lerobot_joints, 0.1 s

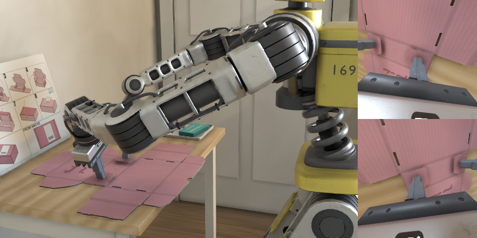R joints 78 24 -103 67 103 -56 37, 528 -81 21, 0 34 -94, 0 94 34, 0. L joints 61 21 -71 66 78 -73 37, 529 70 21, 0 -34 -94, 1 94 -34, 0. Torso joints 390. Base. Camera -73 1049 510, 34 -90 -29, -94 -35 -3
{"right_j1.pos": 77.7, "right_j2.pos": 24.1, "right_j3.pos": -102.7, "right_j4.pos": 66.7, "right_j5.pos": 103.1, "right_j6.pos": -56.3, "right_j7.pos": 36.9, "right_grip.pos": 0, "left_j1.pos": 60.7, "left_j2.pos": 21.5, "left_j3.pos": -71.0, "left_j4.pos": 65.5, "left_j5.pos": 78.0, "left_j6.pos": -72.6, "left_j7.pos": 37.2, "left_grip.pos": 0, "t1.pos": 390.2, "forward.pos": 0.0, "left.pos": 0.0, "turn_left.pos": 0.0}

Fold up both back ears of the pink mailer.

{"right_j1.pos": 78.5, "right_j2.pos": 25.3, "right_j3.pos": -102.5, "right_j4.pos": 68.1, "right_j5.pos": 103.1, "right_j6.pos": -57.0, "right_j7.pos": 37.1, "right_grip.pos": 0, "left_j1.pos": 61.2, "left_j2.pos": 22.5, "left_j3.pos": -70.6, "left_j4.pos": 66.9, "left_j5.pos": 78.4, "left_j6.pos": -73.5, "left_j7.pos": 37.5, "left_grip.pos": 0, "t1.pos": 390.3, "forward.pos": -0.1, "left.pos": 0.0, "turn_left.pos": 0.0}
